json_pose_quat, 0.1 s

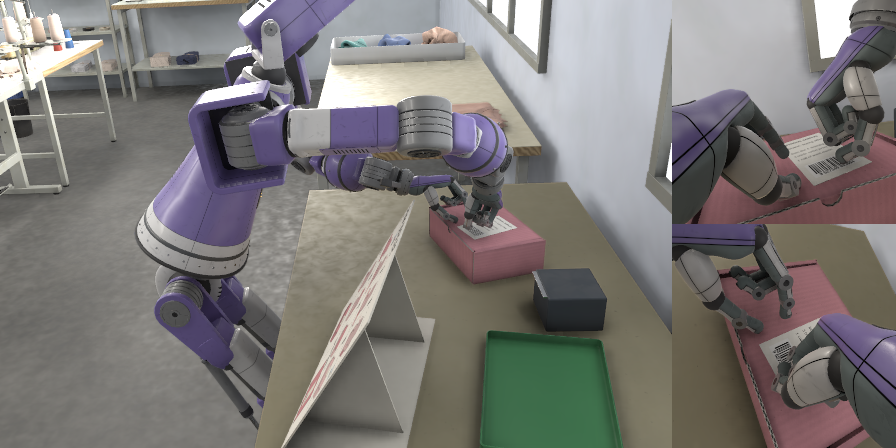R 499 15 885, -33 -13 -94, 48 83 -28, 0, tips 25 61 107, 21 42 63, 6 40 64, -10 38 59. L 490 97 898, 55 -38 -75, -84 -23 -50, 10, tips 16 -30 123, 15 -66 126, 6 -44 74, -10 -40 66. Base. Camera 246 -1370 1579, -3 90 -43, 100 1 -5
{"right": {"position": [0.499, 0.015, 0.885], "rotation": [0.142, -0.270, -0.946, 0.109], "gripper": 0.000, "thumb": [0.025, 0.061, 0.107], "index": [0.021, 0.042, 0.063], "middle": [0.006, 0.040, 0.064], "ring": [-0.010, 0.038, 0.059]}, "left": {"position": [0.490, 0.097, 0.898], "rotation": [0.041, -0.699, 0.619, -0.354], "gripper": 0.010, "thumb": [0.016, -0.030, 0.123], "index": [0.015, -0.066, 0.126], "middle": [0.006, -0.044, 0.074], "ring": [-0.010, -0.040, 0.066]}, "base": [0.000, 0.000, 0.000]}

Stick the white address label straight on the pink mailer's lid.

{"right": {"position": [0.500, 0.015, 0.887], "rotation": [0.143, -0.270, -0.946, 0.109], "thumb": [0.025, 0.063, 0.105], "index": [0.021, 0.042, 0.064], "middle": [0.006, 0.039, 0.065]}, "left": {"position": [0.489, 0.095, 0.885], "rotation": [0.040, -0.702, 0.621, -0.348], "gripper": 0.044, "thumb": [0.008, 0.004, 0.123], "index": [0.014, -0.067, 0.126]}}
